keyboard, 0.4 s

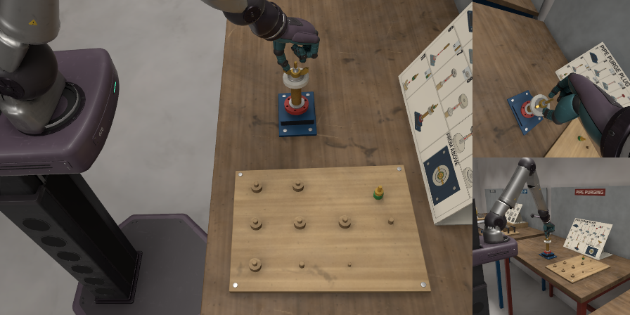R 44 663 740, 0 100 0, 86 0 51, 15, tips 15 26 124, 15 68 126, 7 43 74, -10 40 66, -21 39 60. Base. Camera 1689, -10 80 59, 99 13 0

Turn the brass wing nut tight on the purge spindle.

> f22 e11 x1
